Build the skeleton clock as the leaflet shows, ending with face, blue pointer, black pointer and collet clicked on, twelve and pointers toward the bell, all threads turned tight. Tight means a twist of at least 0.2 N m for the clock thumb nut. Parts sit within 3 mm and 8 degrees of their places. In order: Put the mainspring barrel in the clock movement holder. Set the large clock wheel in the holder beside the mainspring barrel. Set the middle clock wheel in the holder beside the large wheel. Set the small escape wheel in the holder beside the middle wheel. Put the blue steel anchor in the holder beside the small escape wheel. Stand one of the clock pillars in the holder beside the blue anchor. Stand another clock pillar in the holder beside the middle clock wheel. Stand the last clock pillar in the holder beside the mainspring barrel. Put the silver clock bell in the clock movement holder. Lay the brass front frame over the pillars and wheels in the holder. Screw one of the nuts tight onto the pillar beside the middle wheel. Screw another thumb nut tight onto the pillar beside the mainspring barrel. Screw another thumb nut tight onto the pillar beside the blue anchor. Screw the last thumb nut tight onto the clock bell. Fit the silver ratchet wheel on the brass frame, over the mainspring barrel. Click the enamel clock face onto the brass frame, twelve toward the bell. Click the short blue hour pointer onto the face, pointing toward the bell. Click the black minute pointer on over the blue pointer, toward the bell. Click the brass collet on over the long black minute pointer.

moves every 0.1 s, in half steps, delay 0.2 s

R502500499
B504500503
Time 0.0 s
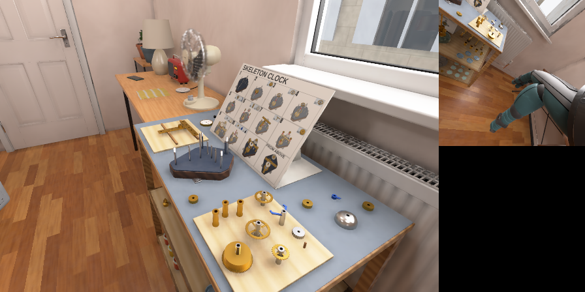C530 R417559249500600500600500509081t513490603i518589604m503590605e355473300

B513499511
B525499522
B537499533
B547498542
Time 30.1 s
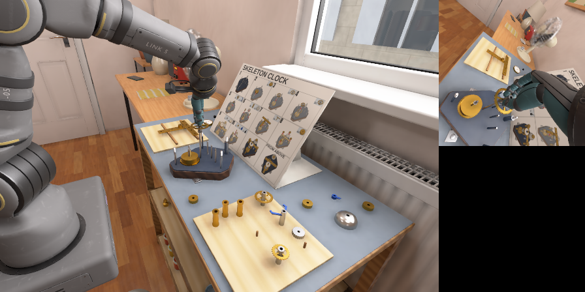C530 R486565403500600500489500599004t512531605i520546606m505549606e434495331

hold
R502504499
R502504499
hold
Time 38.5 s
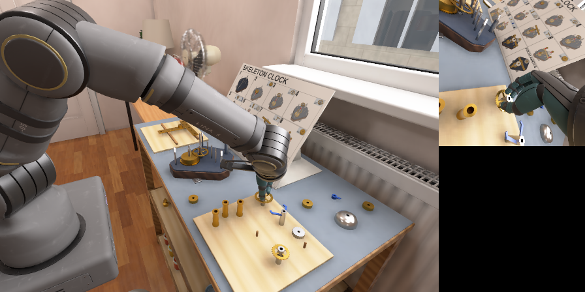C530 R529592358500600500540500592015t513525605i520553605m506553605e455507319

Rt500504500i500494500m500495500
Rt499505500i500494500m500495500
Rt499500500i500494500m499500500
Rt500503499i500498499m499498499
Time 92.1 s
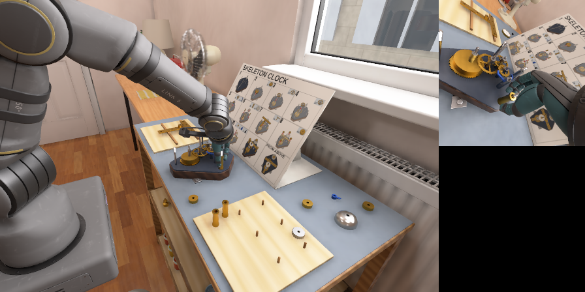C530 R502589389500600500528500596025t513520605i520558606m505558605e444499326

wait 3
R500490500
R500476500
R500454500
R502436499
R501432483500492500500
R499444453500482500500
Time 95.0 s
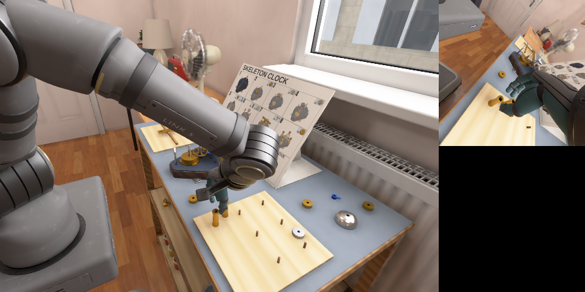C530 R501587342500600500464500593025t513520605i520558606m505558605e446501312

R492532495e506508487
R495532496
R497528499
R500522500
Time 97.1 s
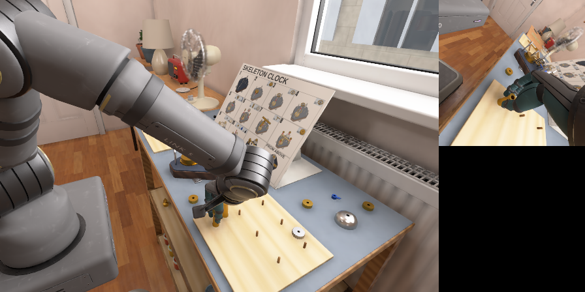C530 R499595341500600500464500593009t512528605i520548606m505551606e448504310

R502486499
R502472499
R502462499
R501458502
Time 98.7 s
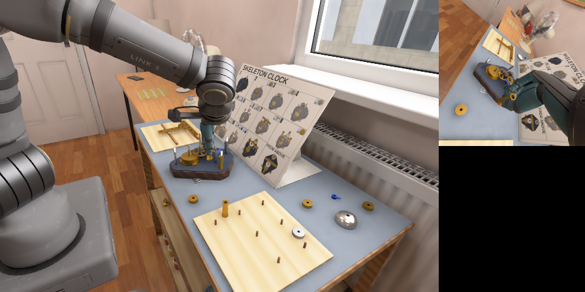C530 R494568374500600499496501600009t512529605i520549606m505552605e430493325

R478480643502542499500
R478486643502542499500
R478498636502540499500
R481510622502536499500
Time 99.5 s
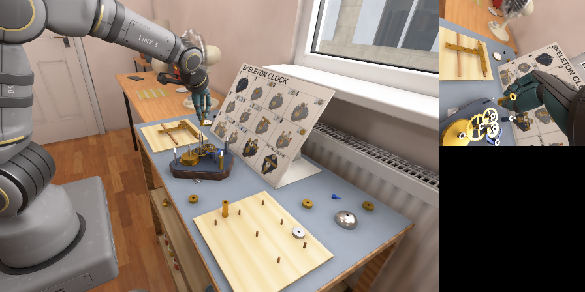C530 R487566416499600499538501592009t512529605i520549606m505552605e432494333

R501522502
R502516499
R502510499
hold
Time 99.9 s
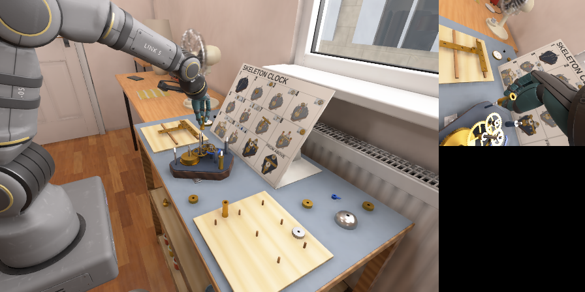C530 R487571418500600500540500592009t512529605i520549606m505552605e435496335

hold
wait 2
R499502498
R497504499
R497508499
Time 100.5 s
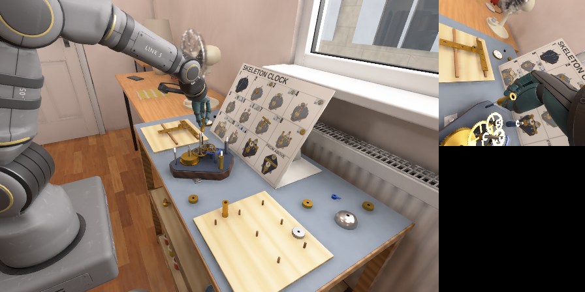C530 R487572418500600500540500592009t512529605i520549606m505552605e435496335

R500510500
R502510499
R502508499
R502506499
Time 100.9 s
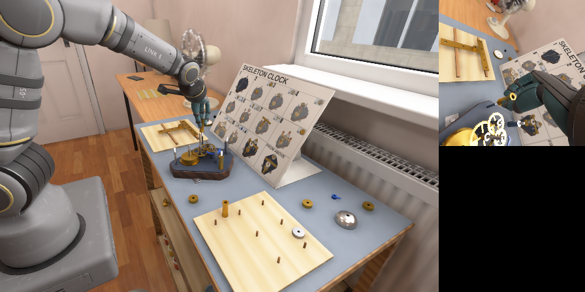C530 R487573418500600500540500592009t512529605i520549606m505552605e436496336

R500506500
hold
R499504498
R501502497
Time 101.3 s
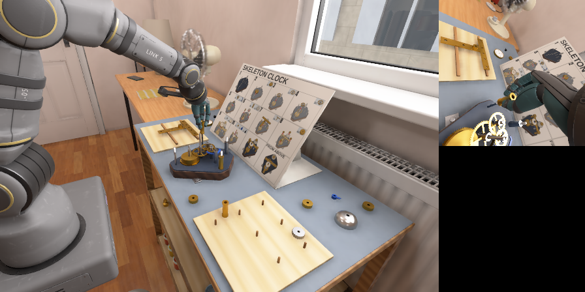C530 R487575419500600500540500592009t512529605i520549606m505552605e436496336

hold
hold
hold
R502502499
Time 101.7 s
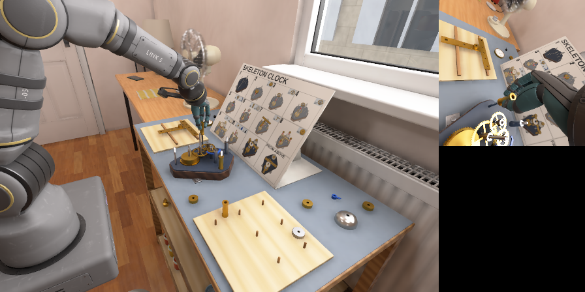C530 R487575418500600500540500592009t512529605i520549606m505552605e436496336

R502506499
R500510500
R499514498
R499522498
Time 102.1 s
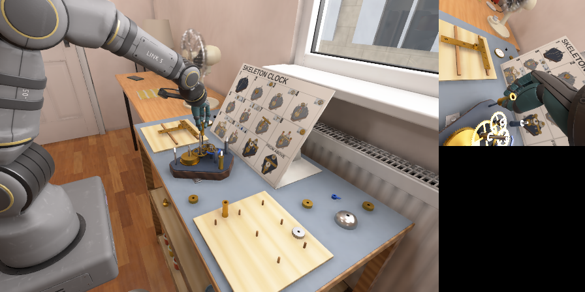C530 R487576418500600500540500592009t512529605i520549606m505552605e437496336

R499530498
R502538499
R501542497
R502544499
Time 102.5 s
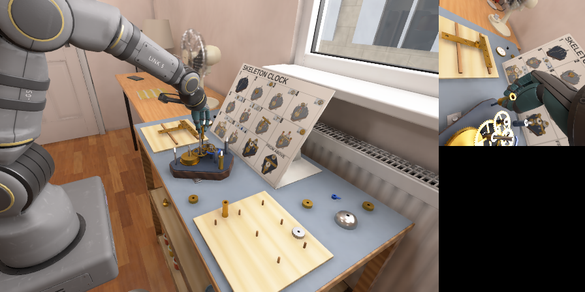C530 R486580418500600500540500592009t512529605i520549606m505552605e438497336

R500542500
R500534500
R499526498
R501514497
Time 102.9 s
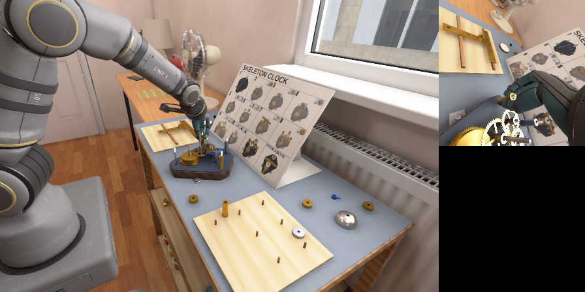C530 R486587418500600500540500592009t512529605i520549606m505552605e441499338

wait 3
Rt500501500i500499500
Rt500499500i500499500m500499500
Ri500501500m500501500
Rt500498500i500502500m500502500
Rt500498500i500503500m500503500
Rt500497500i500503500m500503500
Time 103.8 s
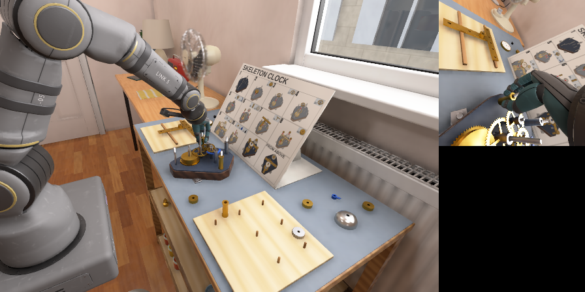C530 R486590418500600500540500592011t512528605i521550606m505552606e443499338

Rt500493500i499508499m500506500
Rm500504500
hold
Ri500502500
hold
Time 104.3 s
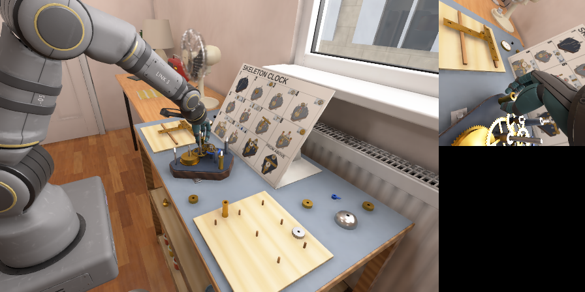C530 R486590418500600500540500592022t512522605i520557605m505558606e443499338

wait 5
R500490500
R500474500
R500454500
R502434499
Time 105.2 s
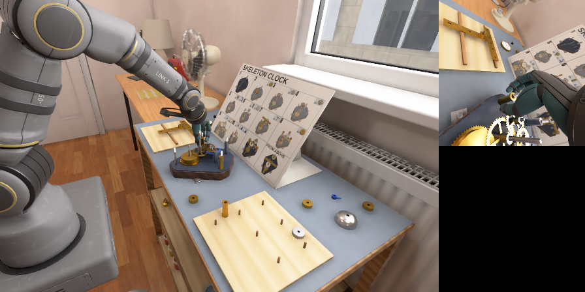C530 R486589418500600500540500592026t512520605i520559605m505558606e443499338

R509422488500504500500
R520418469500512500500
R536430440500520500500
R552454414498530501500
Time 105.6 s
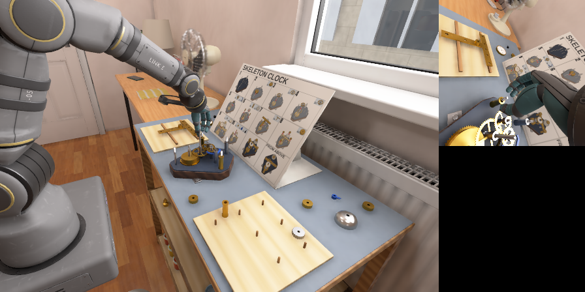C530 R487578417500600500541500591026t512520605i520559605m505558606e438497336

R559486402498534501500
R557514406498532501500
R547534424500526500500
R529542449500518500500
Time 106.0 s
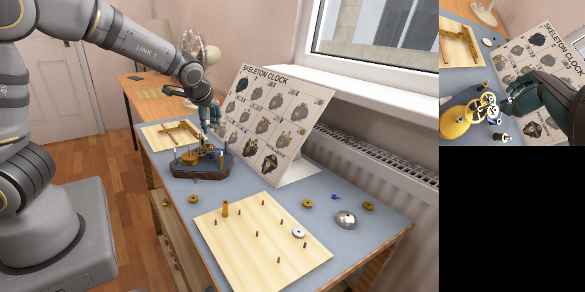C530 R495572404500600500555500583026t512520605i520559605m505558606e431494332

R517540471
R508534486
R504526495
R502518499
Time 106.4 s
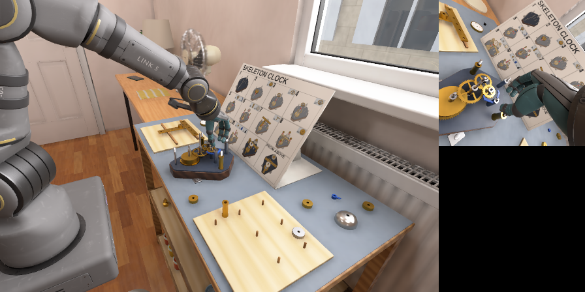C530 R500578396500600500563500578026t512520605i520559605m505558606e431494331

R500510500
hold
hold
hold
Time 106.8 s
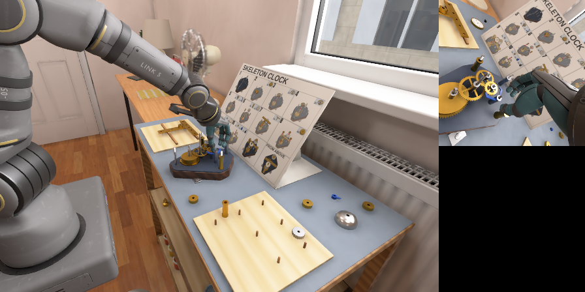C530 R500581396500600500563500577026t512520605i520559605m505558606e433494331

R495510503t500502500i500497500m500498500
R491518508t501504500i500499500
R491524508t500502500i500498500
R496522505500502500500t500501500
R498518501
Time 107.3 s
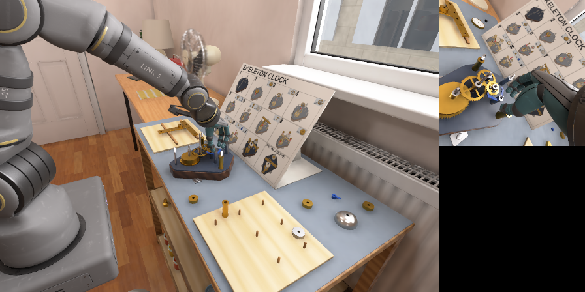C530 R499582396500600500563500577023t512522605i520557605m505557606e434495331

R500514500
hold
hold
hold
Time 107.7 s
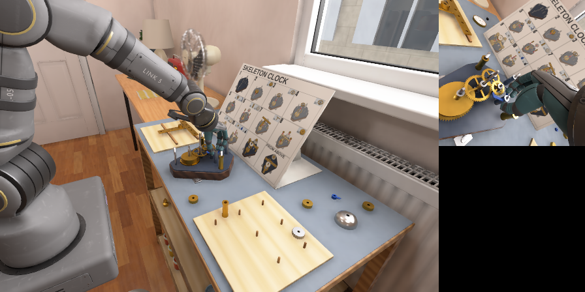C530 R498586397500600500564500577021t513523605i520556605m505557606e435495332

R499502498t500503500i500497500m500497500
R498502497t500505500i500495500m500494500
Rt500505500
Rt500505500i500494500m500494500
Rt500505500i500495500m500494500
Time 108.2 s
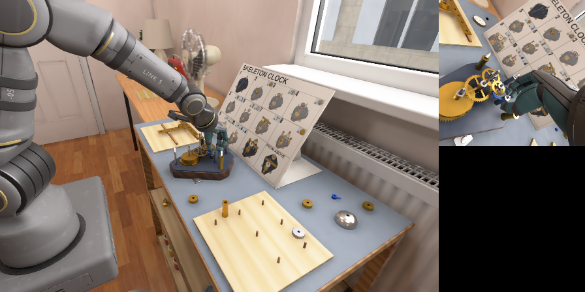C530 R498586397500600500564500577017t513525605i520555606m505554606e435495332

Rt500505500i500494500m500494500
Rt500505500i500500499
Rt500502499i499497499m500498499
Rt500503498i499496498m500497498
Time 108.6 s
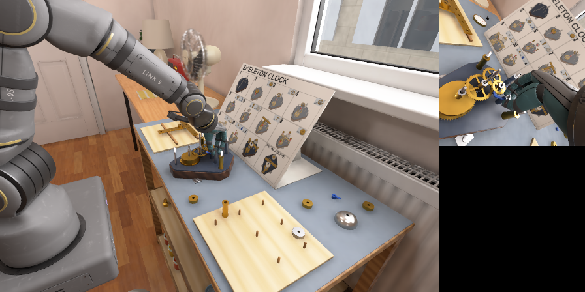C530 R498586397500600500564500577006t513530605i520550606m506548606e435495332

Ri499495499
Rt500503499
Ri499497499
hold
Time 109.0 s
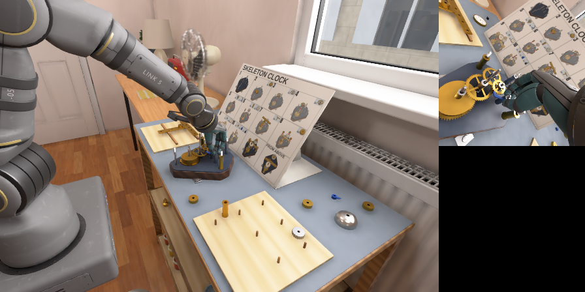C530 R498586397500600500564500577005t513531604i520549606m506547606e435495332

R501496497
R501494497
R501492497
hold
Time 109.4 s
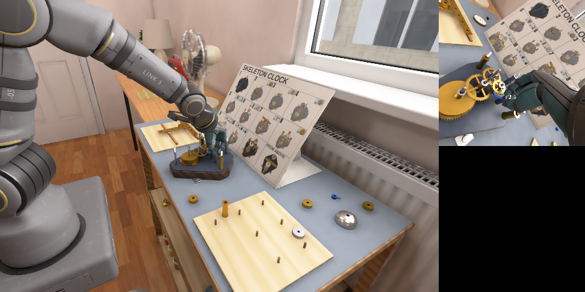C530 R498586397500600500564500577005t513531604i520550606m506547606e435495332

hold
hold
R500498500500490500500
R500496500500482500500
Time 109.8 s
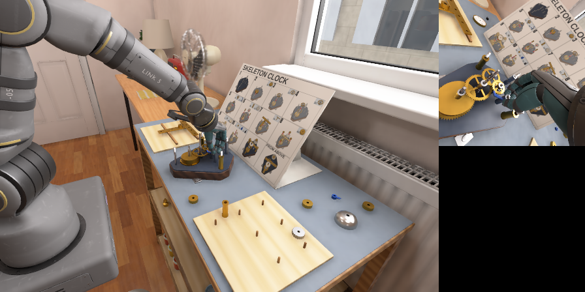C530 R498585397500600500564500577005t513531604i520550606m506547606e435495332

R502498499500476500500
R501498497500476500500
R501500497500482500500
hold
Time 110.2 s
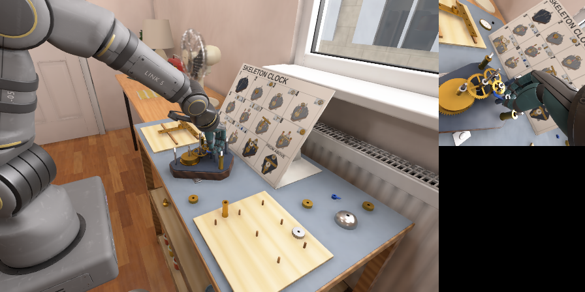C530 R498585397500600500557501582005t513531604i520550606m506547606e436496330

R499502498
hold
hold
hold
Rt500501500i500498500m500499500
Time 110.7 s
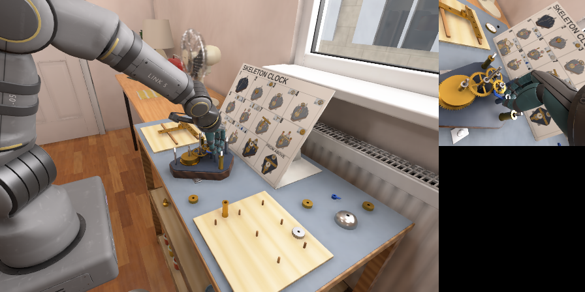C530 R498585397500600500551500586005t513531604i520550606m506547606e438496329

Rt501500500i500499500m500499500
Rt500499500i500501500m500501500
Rt500498500i500502500m500502500
Rt500497500i500502500m500503500
Rt500496500i500503500m500503500
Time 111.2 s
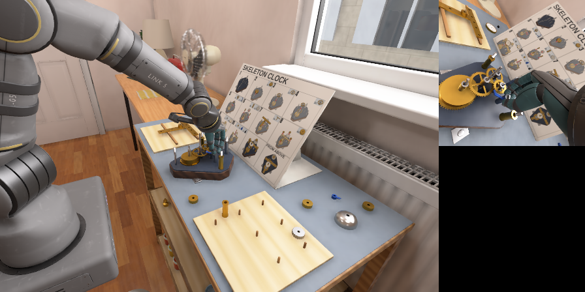C530 R498586396500600500551500586006t513531605i521551606m506548606e438496329

Rt500493500i499506499m500509499
Ri499507499
Ri500503499m500505499
Ri500499500m500501500
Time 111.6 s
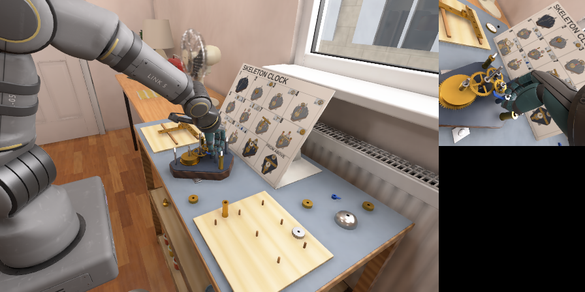C530 R498586396500600500551500586014t513527605i520555606m506552606e438496329

hold
hold
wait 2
R502490499
R502474499m500499500
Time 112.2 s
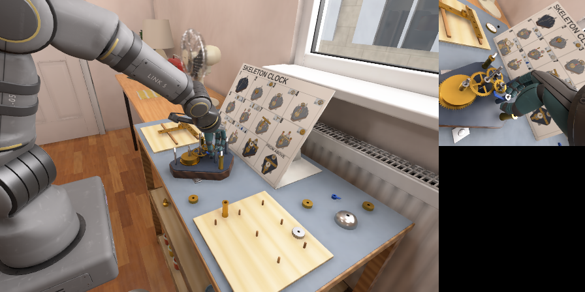C530 R498586396500600500551500586021t513523604i520556605m506557605e438496329

R504458488500496500500e480492487
R508446467500492500500
R513448433500484500500
R519458401500478500500
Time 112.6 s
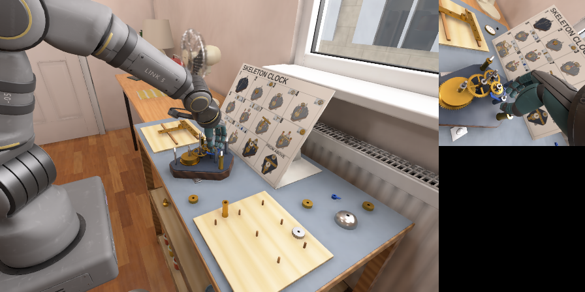C530 R498581396500600500551500586021t513523604i520556605m506556605e436495328

R522476380501472502500
R525490369501470502500
R525504365501468502500
R525514365500468500500
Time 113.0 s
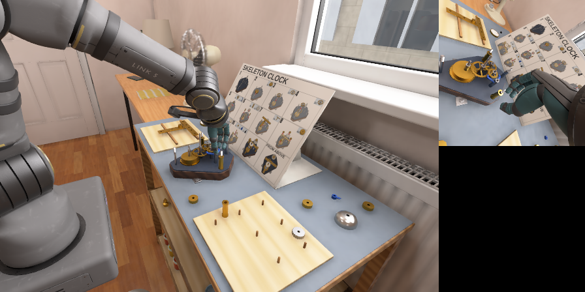C530 R501575380500600500540500592021t513523604i520556605m506556605e431494323

R523524373500470500500
R520532389500474500500
R515538413500480500500
R511542442
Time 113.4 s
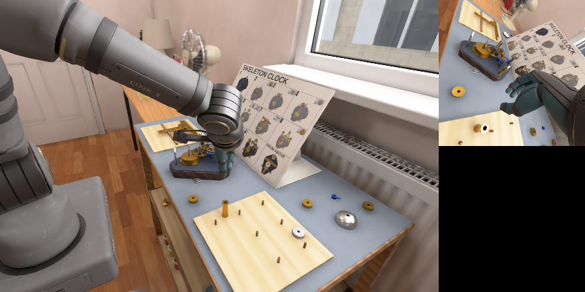C530 R505577358500600500523500597021t513523604i520556605m506556605e434495316

R506540468498494501500
R503532486
R501524494
R502516499
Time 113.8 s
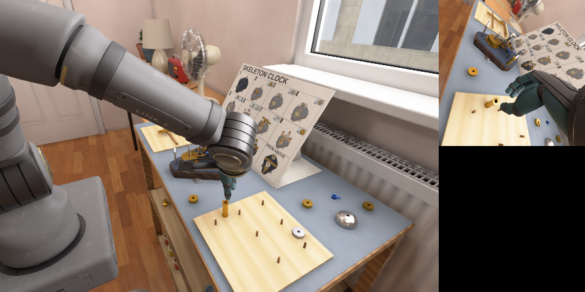C530 R507584349500600500516500599021t513523604i520556605m506556605e438499308

R500510500
hold
R500502500
hold
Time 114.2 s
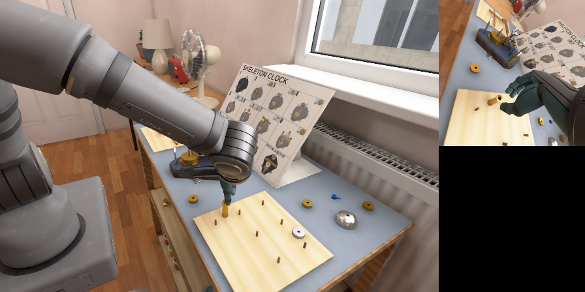C530 R507587348500600500516500599021t513523604i520556605m506556605e440500307

hold
R495510503t500497500i500503500m500503500
R490522504
R490530504
R494534501
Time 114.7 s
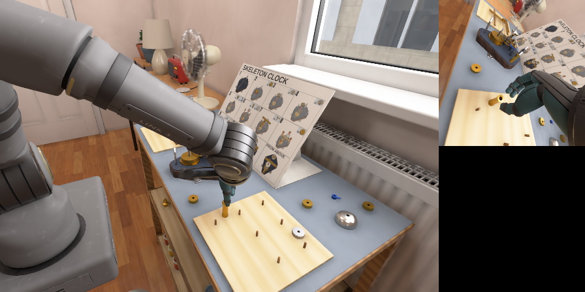C530 R506588349500600500516500599023t513521605i520557605m506557605e440500307

R497530502
R500524500
R500516500
R500510500
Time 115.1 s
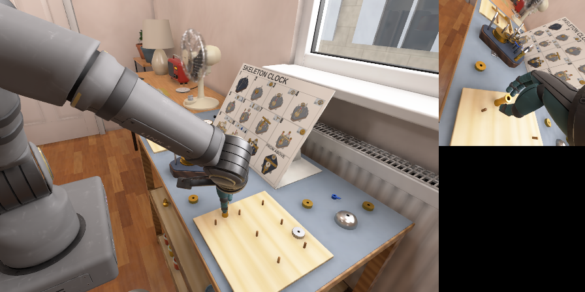C530 R505593349500600500516500599027t513520605i520559605m506559605e442502306

R500506500
hold
hold
hold
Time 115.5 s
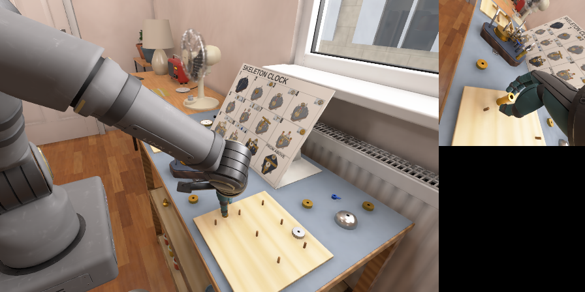C530 R505595349500600500516500599027t513520605i520559605m506559605e443502305

Rt500504500i500497500m500497500
R499500498t500506500i500495500m500495500
Ri500495500
Rt500505500i500495500m500495500
Rt500504500i500495500m500495500
Rt500504500i500495500m500495500
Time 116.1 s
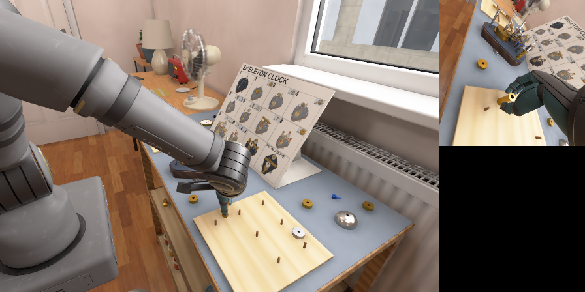C530 R505595349500600500516500599018t513524605i520555605m506555605e443502305

Rt500505500i500494500m500495500
Rt499500500i500494500
Rt500503499i500498499m499498499
hold
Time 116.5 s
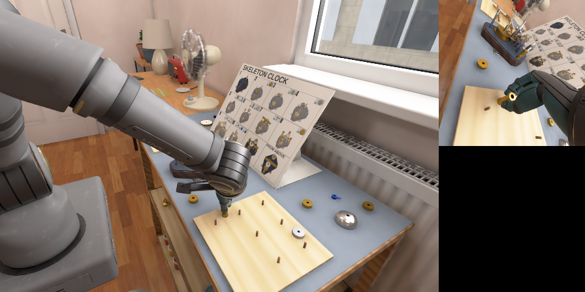C530 R505595349500600500516500599010t513527605i520550606m506550606e443502305

Ri499501499
hold
R500492500
R500478500
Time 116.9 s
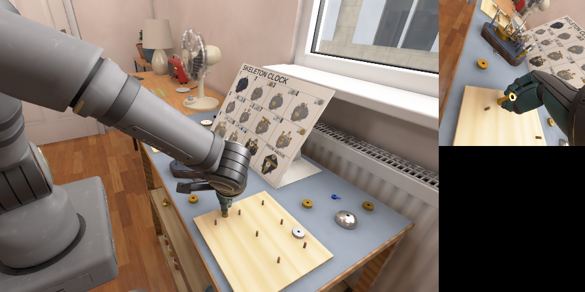C530 R505595349500600500516500599010t513527605i520550605m505549605e443502305

R499464503
R496454505500498500500
R486444518500496500500
R469436541500492500500
